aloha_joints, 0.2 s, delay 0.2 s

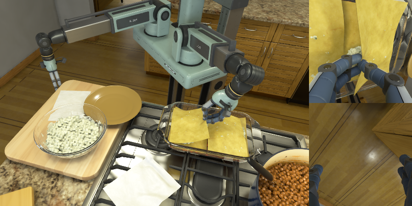R joints 0 86 214 0 -86 -90, 682 -170 896, 0 0 -100, 0 100 0, 126, tips 0 -75 146, 12 74 147, -12 74 147. L joints 74 102 64 21 -113 71, 249 556 1064, 27 -28 -92, 69 -61 38, 0, tips 0 4 146, 12 -5 148, -12 -6 146. Torso joints 677. Camera 767 990 1714, -40 -62 -67, -86 50 4
[1.284, 1.786, 0.064, 0.371, -1.965, 1.237, 0.00, 0.000, 0.004, 0.146, 0.012, -0.005, 0.148, -0.012, -0.006, 0.146, 0.000, 1.498, 0.214, 0.000, -1.498, -1.571, 1.00, 0.000, -0.075, 0.146, 0.012, 0.074, 0.147, -0.012, 0.074, 0.147, 0.677]

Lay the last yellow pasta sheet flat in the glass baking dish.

[1.298, 1.749, 0.075, 0.351, -1.963, 1.218, 0.00, 0.000, -0.009, 0.140, 0.012, 0.006, 0.143, -0.012, 0.002, 0.143, 0.000, 1.498, 0.214, 0.000, -1.498, -1.571, 1.00, 0.000, -0.075, 0.146, 0.012, 0.074, 0.147, -0.012, 0.074, 0.147, 0.677]
